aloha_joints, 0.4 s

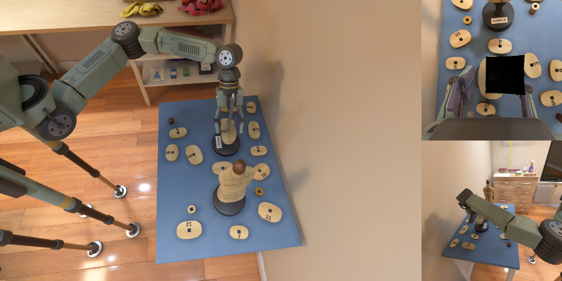R joints -32 98 86 86 57 80 -120, 733 -221 894, -20 -44 -88, -92 40 0, 69. Torso joints 604. Base. Camera 465 -552 1518, 26 44 -86, 87 -49 1
[-0.561, 1.707, 1.494, 1.506, 1.003, 1.397, -2.094, 0.58, 0.604, 0.000, 0.000, 0.000]

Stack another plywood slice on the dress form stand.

[-0.601, 1.723, 1.476, 1.498, 0.985, 1.425, -2.082, 0.58, 0.604, 0.000, 0.000, 0.000]
